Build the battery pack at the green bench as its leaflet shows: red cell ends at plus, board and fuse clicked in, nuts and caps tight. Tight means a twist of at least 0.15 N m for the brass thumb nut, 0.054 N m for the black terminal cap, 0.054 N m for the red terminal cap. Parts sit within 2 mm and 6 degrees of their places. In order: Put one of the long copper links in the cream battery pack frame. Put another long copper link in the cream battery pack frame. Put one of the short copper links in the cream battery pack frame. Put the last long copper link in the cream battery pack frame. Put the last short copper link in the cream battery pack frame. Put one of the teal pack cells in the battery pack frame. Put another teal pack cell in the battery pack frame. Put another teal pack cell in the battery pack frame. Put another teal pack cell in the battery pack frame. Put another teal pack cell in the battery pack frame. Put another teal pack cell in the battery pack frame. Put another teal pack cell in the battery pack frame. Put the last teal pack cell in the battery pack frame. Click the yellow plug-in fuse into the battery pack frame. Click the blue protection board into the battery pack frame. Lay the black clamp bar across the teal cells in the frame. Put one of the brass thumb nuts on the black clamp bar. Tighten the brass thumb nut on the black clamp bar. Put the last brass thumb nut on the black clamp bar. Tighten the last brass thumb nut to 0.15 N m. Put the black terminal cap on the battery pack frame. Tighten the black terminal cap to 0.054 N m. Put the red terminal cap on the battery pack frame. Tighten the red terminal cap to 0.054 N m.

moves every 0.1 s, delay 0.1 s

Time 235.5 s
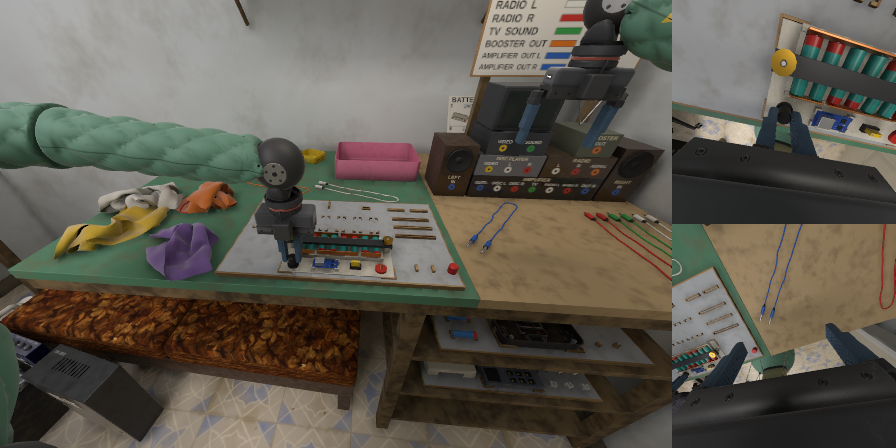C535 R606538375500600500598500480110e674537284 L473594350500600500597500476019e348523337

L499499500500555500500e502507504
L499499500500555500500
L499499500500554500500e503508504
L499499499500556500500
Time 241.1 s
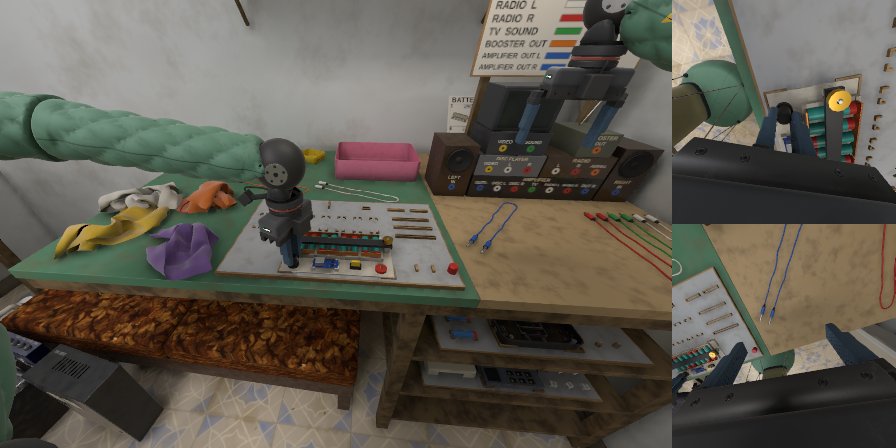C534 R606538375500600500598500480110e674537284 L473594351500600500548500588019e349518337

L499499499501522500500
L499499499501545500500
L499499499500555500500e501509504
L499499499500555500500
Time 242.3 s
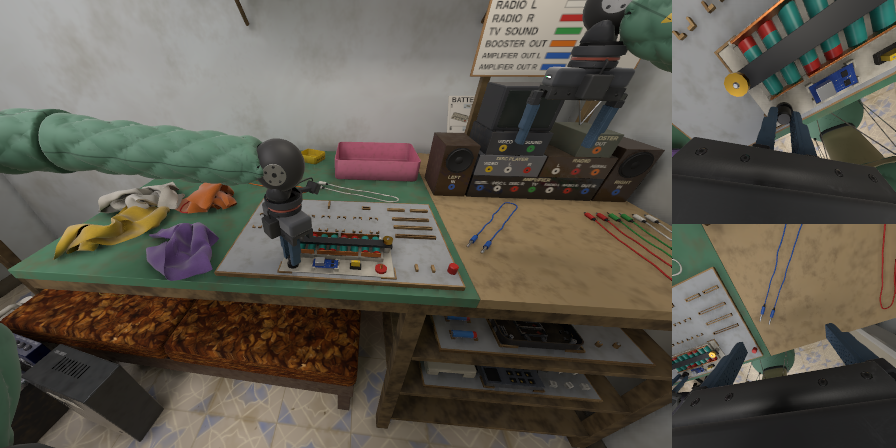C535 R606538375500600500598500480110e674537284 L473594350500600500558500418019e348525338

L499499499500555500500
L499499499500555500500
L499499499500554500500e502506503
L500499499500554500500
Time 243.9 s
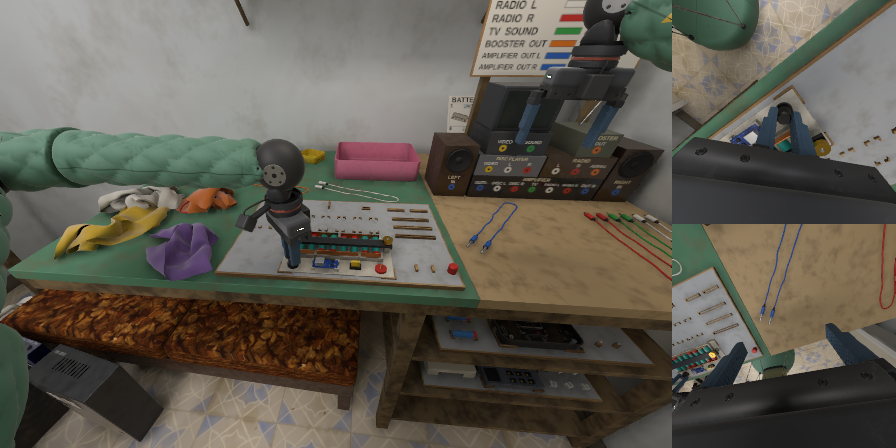C535 R606538375500600500598500480110e674537284 L473594350500600500458500591019e347535340

L499499499500517500500
hold
hold
L500499500500483500500
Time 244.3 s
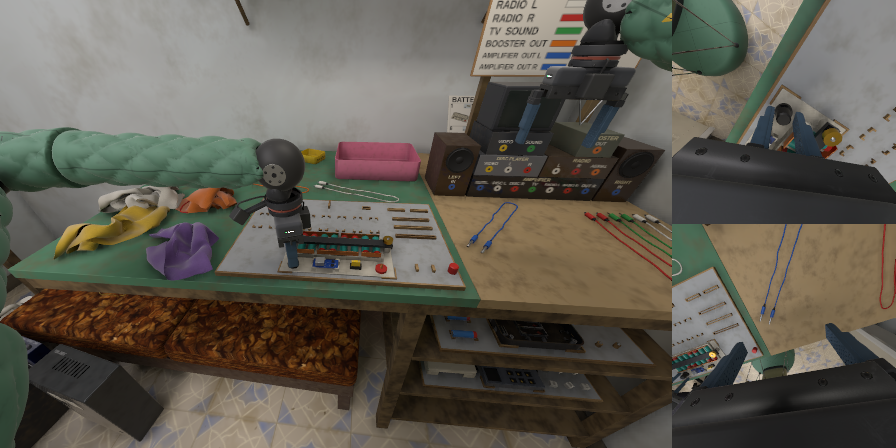C535 R606538375500600500598500480110e674537284 L473594350500600500472500596027e347535340

L500499500500461500500e503497502
L500498499500449500500
L500498499501446500500
L499499499500444500500e503496501
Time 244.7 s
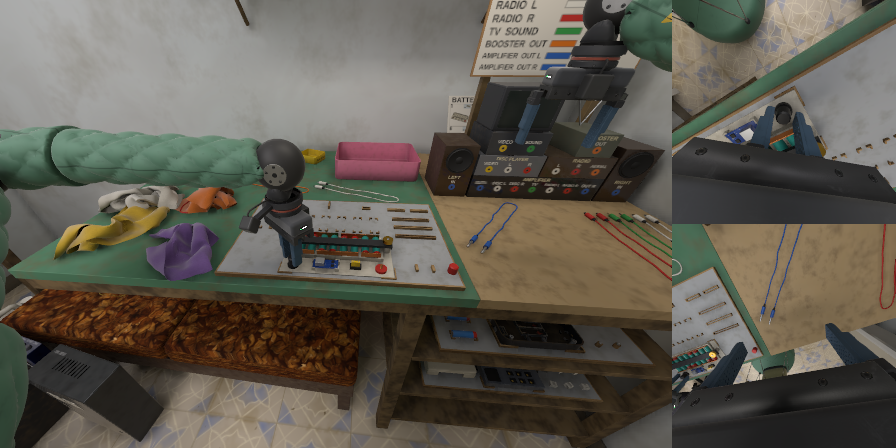C535 R606538375500600500598500480110e674537284 L473594351500600500419500559027e347534339

L499499499500443500500
L500498499500444500500
L500499499500445500500e503496502
L500499499500444500500
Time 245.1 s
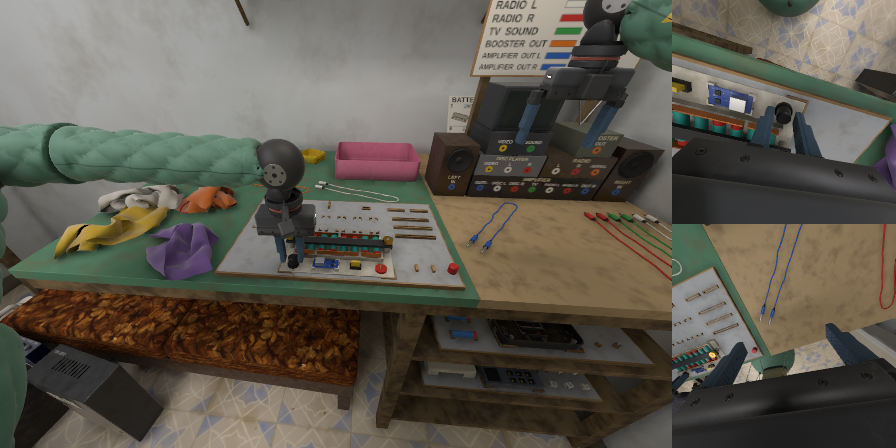C535 R606538375500600500598500480110e674537284 L473594351500600500400500491027e347532339

L500498499500444500500e503494501
L499499499500444500500
L499498499501444500500e502496501
L499499499500445500500
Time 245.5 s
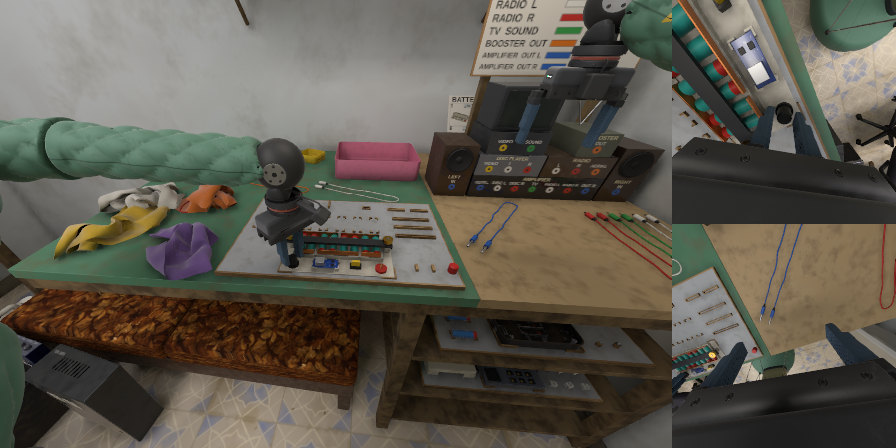C535 R606538375500600500598500480110e674537284 L473594351500600500439500421027e348529339

L500499499500445500500e503495502
L500499499500444500500
L500498499500445500500e503494501
L500499499500444500500
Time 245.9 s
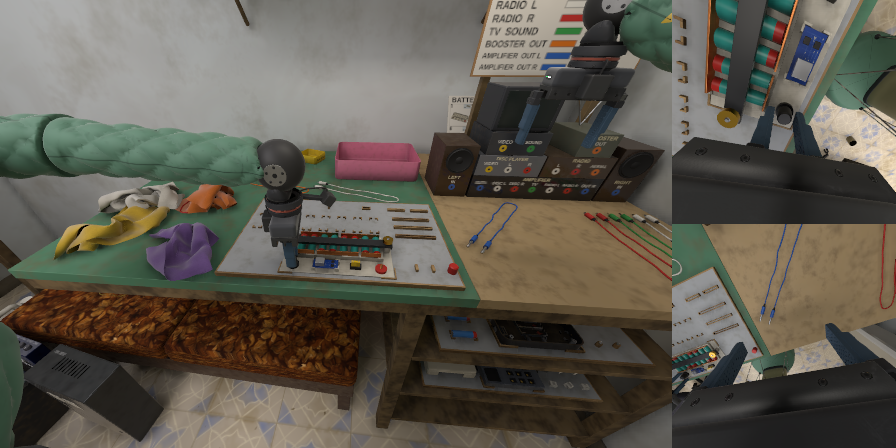C535 R606538375500600500598500480110e674537284 L473594350500600500525500403027e348527338

L500499499500444500500e503496502
L500498499500444500500e503496502
L499498499500444500500e503494501
L500499499500443500500
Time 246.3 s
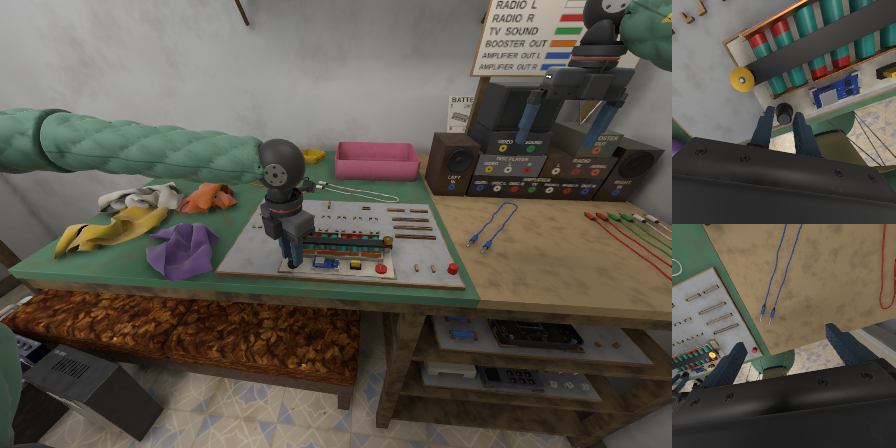C535 R606538375500600500598500480110e674537284 L473594350500600500587500451027e348524338

L500499499500443499500e503494500
L500499499500444499473
L499499499500458500500
L500499499500480500500
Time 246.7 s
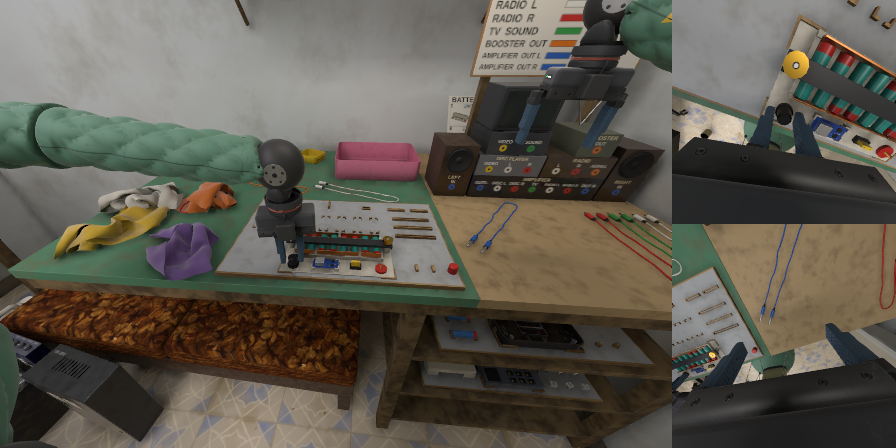C534 R606538375500600500598500480110e674537284 L473594350500600500597500524020e348522337

hold
hold
hold
L499499499501523500500e501502502
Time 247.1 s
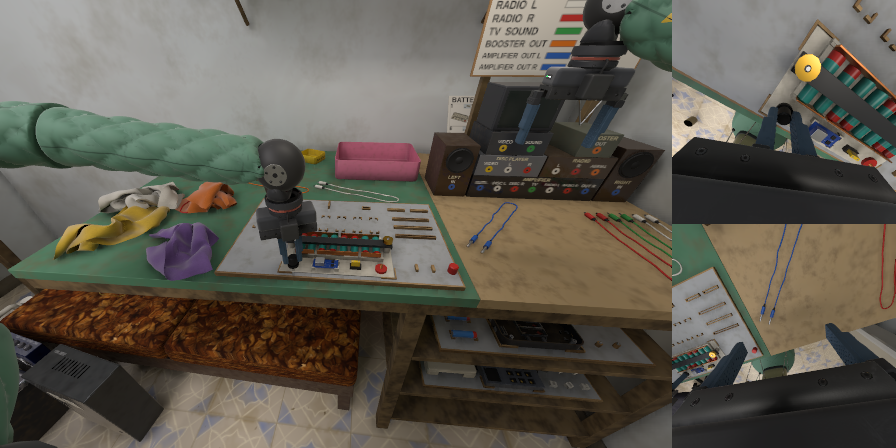C535 R606538375500600500598500480110e674537284 L473594350500600500596500529019e349522337

L499499499501546500500
L499499499500554500500e502507504
L499499499500555500500
L499499499500556500500
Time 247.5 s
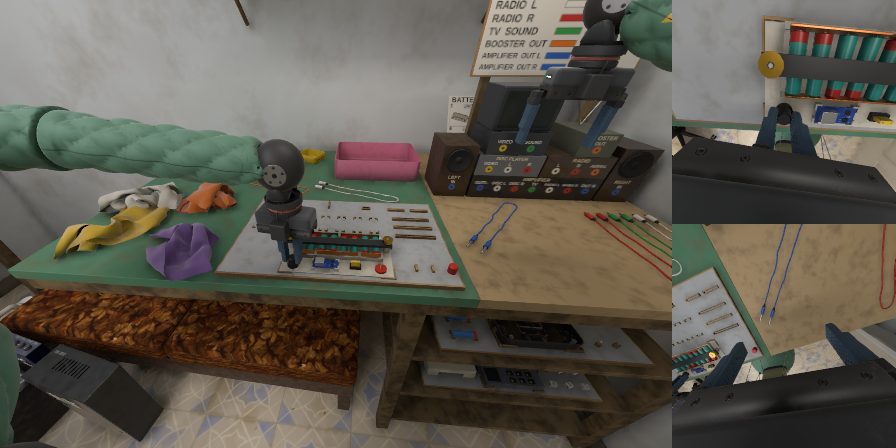C535 R606538375500600500598500480110e674537284 L473594350500600500594500467019e348523337

L499498499500555501500e501507504
L499499499500555501500
L499499499500556500500e502505503
L499498500500556500500
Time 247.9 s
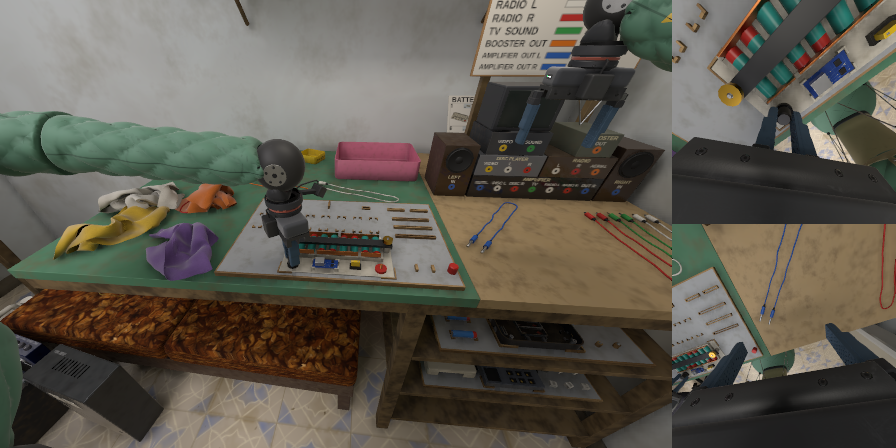C535 R606538375500600500598500480110e674537284 L473594350500600500531500405019e348526338

L499498500500555500500
L499499500501555500500e501507503
L499499499501556500500
L499498499501555501500e503505504
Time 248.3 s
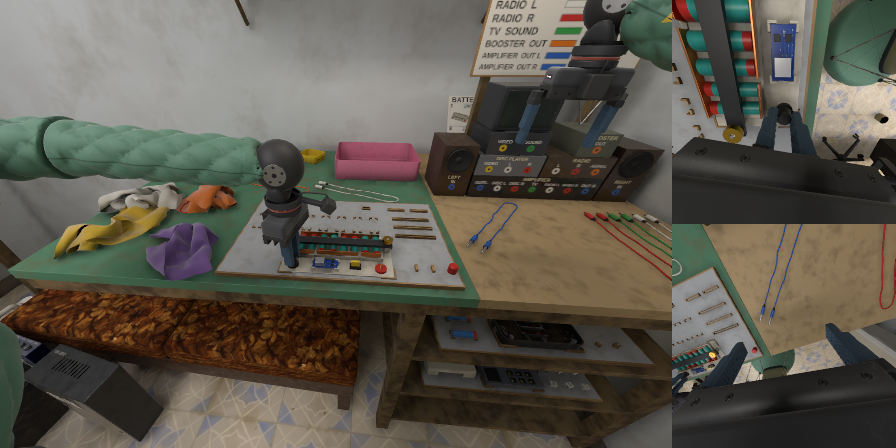C535 R606538375500600500598500480110e674537284 L473594350500600500452500412019e347529338

L499498500500555500500
L500499499500555500500e503507504
L500499499500553500500
L500499499500534500500
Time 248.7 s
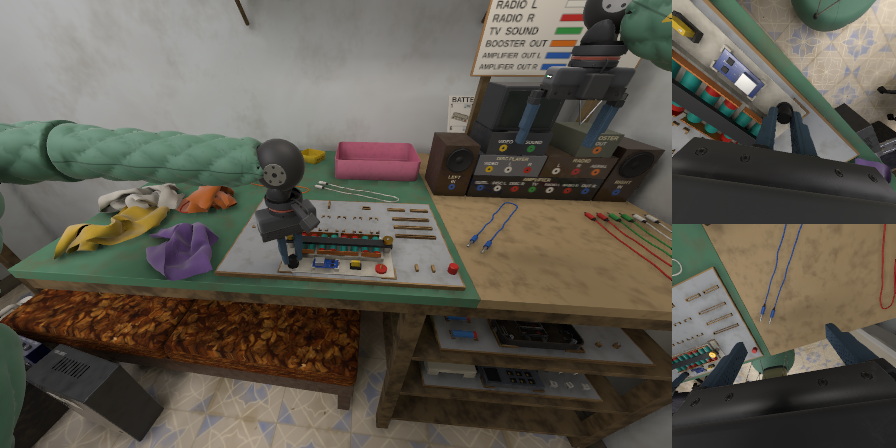C535 R606538375500600500598500480110e674537284 L473594351500600500404500472020e348531339

hold
hold
hold
L500499499501501500515
L500499499501501500507
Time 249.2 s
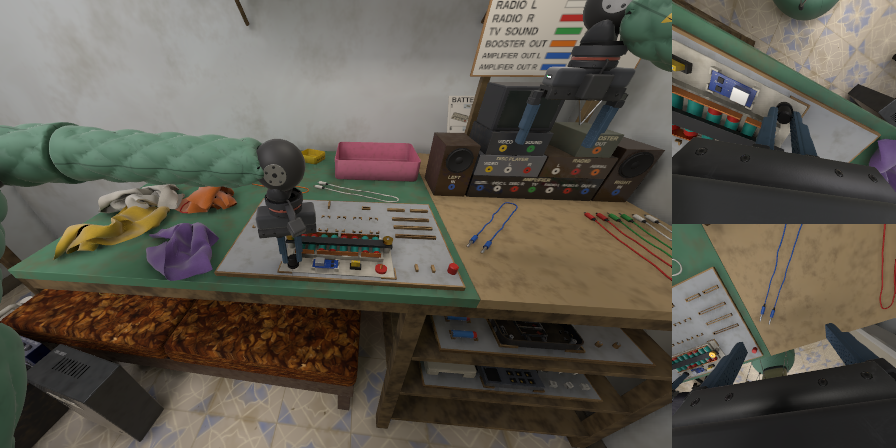C535 R606538375500600500598500480110e674537284 L473594351500600500402500483019e347532339

hold
hold
L499496499
L499492499
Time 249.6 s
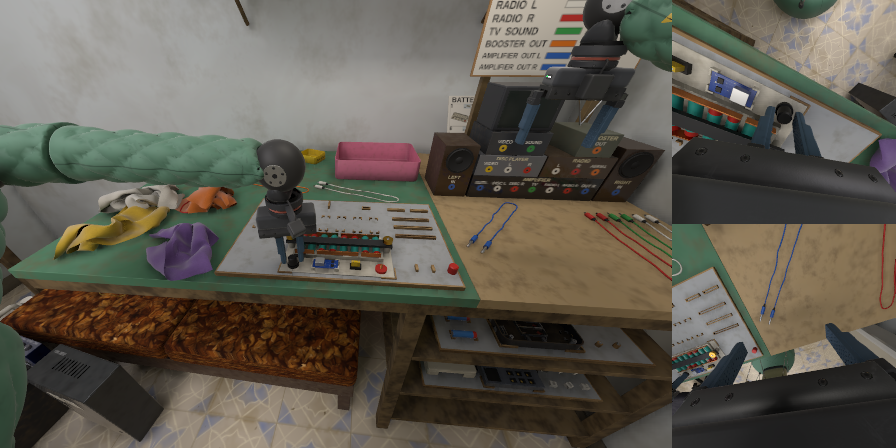C535 R606538375500600500598500480110e674537284 L473594351500600501401500483026e347532339

L501484499500499500500e503492501
L503475499500497500505e504486501
L515474498500487500500
L533482497500470500500
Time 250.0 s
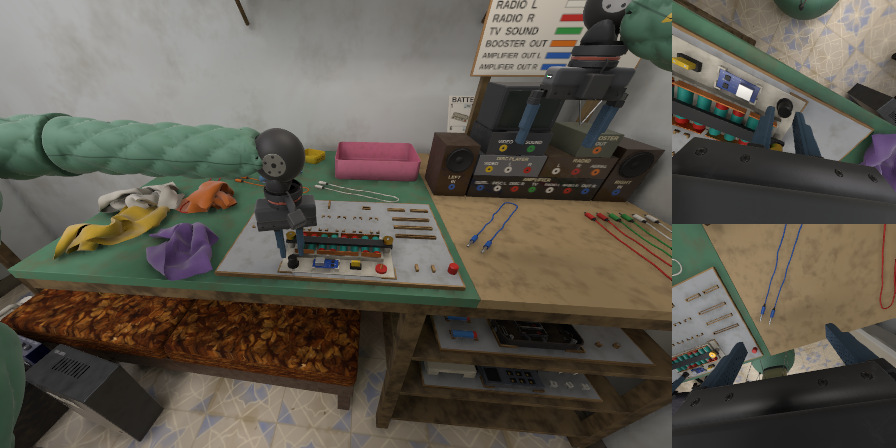C535 R606538375500600500598500480110e674537284 L473588351500600501402500482029e348528338

L548491497500458500497e550478533
L555496496500452500500e557476534
L556498496500451500500e560478532
L555499495500451499500e560478527
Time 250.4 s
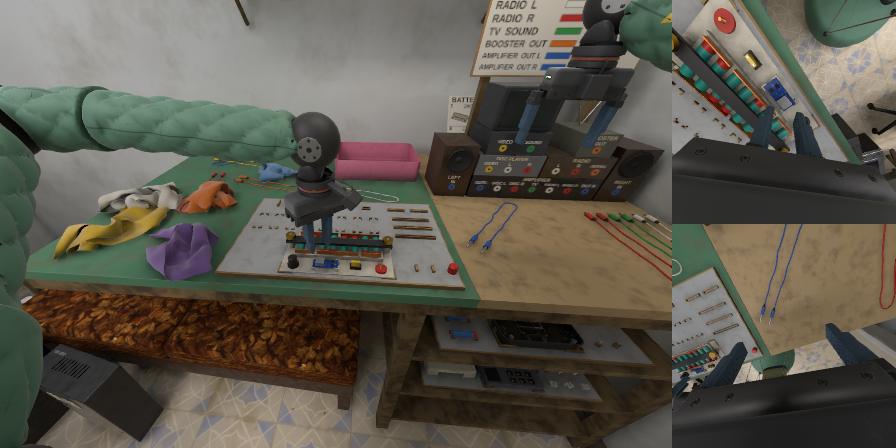C535 R606538375500600500598500480110e674537284 L494584349499600500432500427028e372516353

L553498495500451499500e559480523
L553498495500451499500e560482520
L554499496500451499500e560481516
L554499496500451499500e561481512
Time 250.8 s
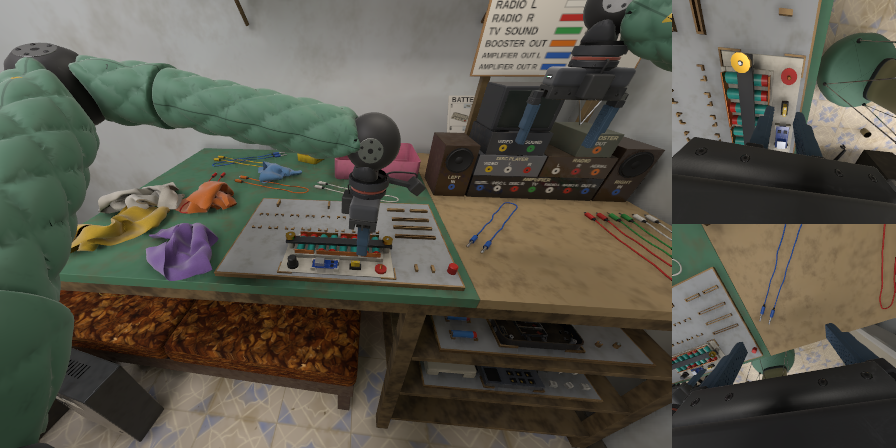C535 R606538375500600500598500480110e674537284 L514584348499600500487500401028e390508359

L552499496500452499500e561482508
L553498496501451499500e560483506
L553498497501451499500e560483502
L553499496500451499500e560484499
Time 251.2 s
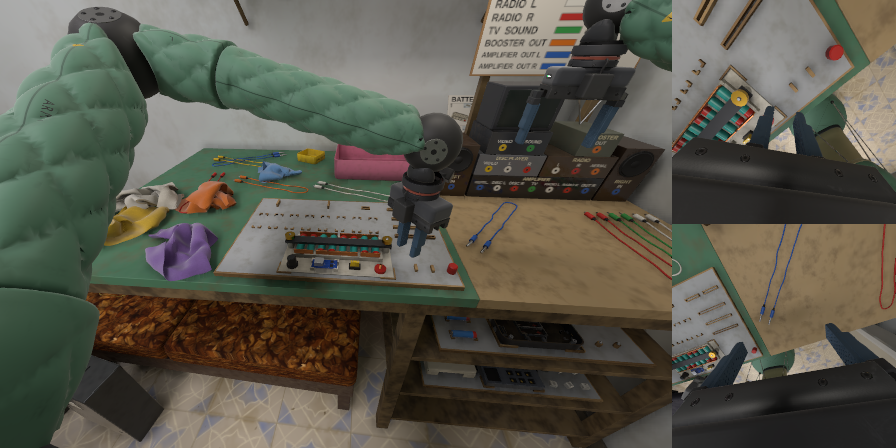C535 R606538375500600500598500480110e673537284 L537584347499600500556501417028e416498362

L547502497500457499500e554488498
L538508497500465499500
L524513498500477499500
L509515499500489499500
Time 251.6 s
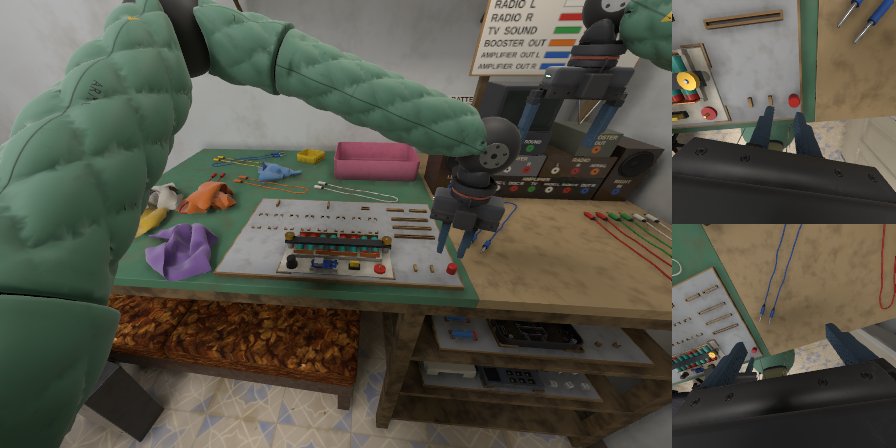C535 R605538375500600500598500480110e673537284 L557586346500600500594500466028e438491361

L501512500
L498506499
hold
hold
